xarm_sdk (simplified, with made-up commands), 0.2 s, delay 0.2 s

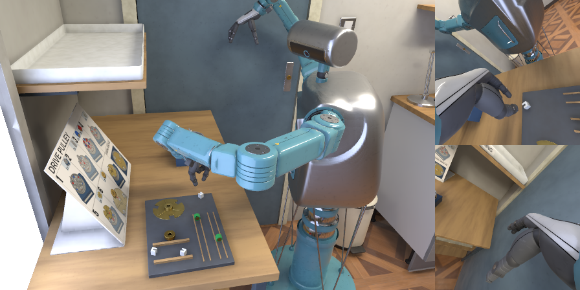R 418 -365 383, 0 0 -100, 100 0 0, 96, tips 15 -12 123, 21 106 124, 4 106 125. L 446 291 72, 1 -1 -100, 51 86 -1, 10, tips 15 -29 124, 15 -65 126, 6 -43 74. Base. Camera 215 1153 694, 17 -86 -48, -98 -21 2
right.set_servo_cartesian([417.5, -365.4, 383.3, 180.0, 0.0, 90.0])
right.set_gripper_position(850)
right.move_thumb(15.0, -12.0, 123.1)
right.move_index(21.2, 105.6, 124.3)
right.move_middle(4.0, 106.3, 125.3)
left.set_servo_cartesian([445.8, 290.7, 71.8, -179.5, 0.7, 149.2])
left.set_gripper_position(89)
left.move_thumb(15.2, -28.9, 124.3)
left.move_index(15.4, -64.7, 125.7)
left.move_middle(6.2, -43.3, 74.0)
base.move(0.0, 0.0, 0.0)

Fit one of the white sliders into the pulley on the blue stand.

right.set_servo_cartesian([417.5, -365.5, 383.2, 180.0, 0.0, 90.0])
left.set_servo_cartesian([449.8, 297.5, 61.9, -179.8, 0.6, 149.1])
left.set_gripper_position(91)
left.move_thumb(15.1, -28.3, 124.3)
left.move_index(15.3, -65.2, 125.6)
left.move_middle(6.1, -43.3, 74.2)
base.move(0.0, 0.3, 0.0)
